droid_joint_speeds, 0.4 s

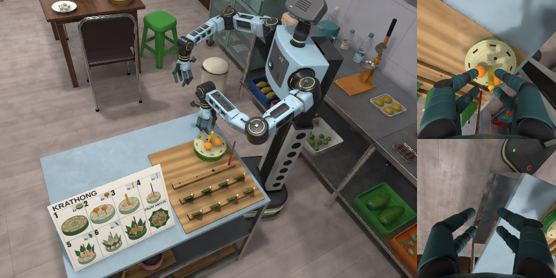R joints 71 55 -85 89 -94 72 87, 517 -263 952, 5 17 -98, -59 80 11, 36, tips 19 -26 131, 19 26 131, -19 26 131, -19 -26 131. L joints 64 29 -76 95 -111 101 -72, 445 110 965, -10 12 -99, -70 -71 -2, 26, tips 19 21 131, 19 -21 131, -19 -20 131, -19 20 131. Torso joints 799. Base. Camera 749 1115 2076, -20 -63 -75, -98 18 11

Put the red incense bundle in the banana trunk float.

[0.00, 0.00, 0.00, -0.01, 0.00, 0.00, 0.00, 0.68, 0.000, 0.000, 0.000, 0.000, 0.000, 0.000, 0.000, 0.000, 0.000, 0.000, 0.000, 0.000, 0.40, 0.43, -0.57, 0.43, 0.16, -0.07, -0.54, 0.77, 0.000, 0.000, 0.000, 0.000, 0.000, 0.000, 0.000, -0.003, 0.001, 0.000, 0.000, 0.000, 0.002, 0.000, 0.000, 0.000]
